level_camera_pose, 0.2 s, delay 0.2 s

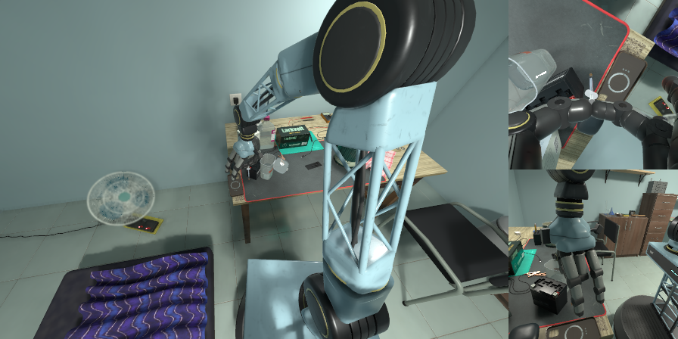R -33 606 569, -3 100 1, -84 -1 -55, 0, tips 0 -13 157, 30 94 176, 0 6 159, -30 95 176. Base. Head 2 48. Camera 1496, 0 74 67, 100 0 0
R492651392497600501416499445000t500500500i500500500m500500500r500500500 B500500500 E500500

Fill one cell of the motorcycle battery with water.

R491657392497600501416498445000t500504497i500501500m500494496
